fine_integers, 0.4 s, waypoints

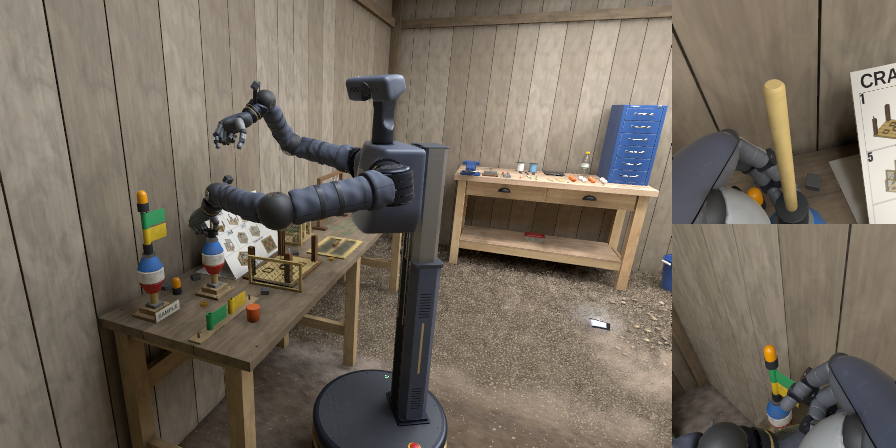R 539 -56 1295, 5 64 -76, 100 -9 0, 33, tips 15 14 124, 15 79 125, 7 44 74, -10 40 66, -21 39 60. L 620 -90 996, -20 -45 -87, -92 38 1, 19, tips 15 -28 124, 23 -62 125, 7 -62 125, -10 -40 58, -21 -40 53. Base. Camera 376 1264 1428, -14 -95 -29, -99 14 2
53922,-5559,129547,-19016,-17439,-6902,3293,1488,1359,12412,1525,7925,12540,650,4379,7418,-970,4008,6623,-2113,3884,5965,61970,-8997,99602,14918,-22265,3852,1869,1502,-2838,12379,2312,-6226,12538,734,-6188,12467,-961,-3999,5838,-2121,-4005,5264,0,0,0

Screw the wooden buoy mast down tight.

53937,-5566,129521,-19016,-17438,-6895,3289,1428,1417,12411,1527,7944,12542,652,4389,7398,-974,4014,6593,-2090,3877,5970,62102,-9099,99581,9610,-24640,2573,402,1918,-6288,10877,2028,-4224,11735,570,-4574,11663,-969,-4089,5759,-2107,-4078,5172,-1,0,0
